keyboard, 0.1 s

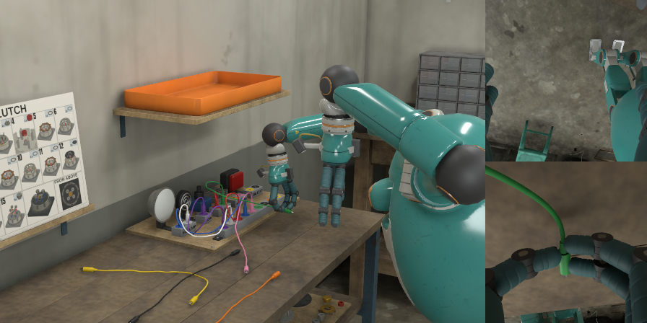R 128 689 1964, 15 99 -8, 61 -2 80, 3, tips 0 -13 132, 12 6 132, -12 9 133. L 176 427 1242, 0 100 0, 26 0 96, 126, tips 0 75 145, 12 -74 147, -12 -74 147. Base. Camera 752, 0 26 96, 100 0 0

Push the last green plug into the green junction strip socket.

R> x3
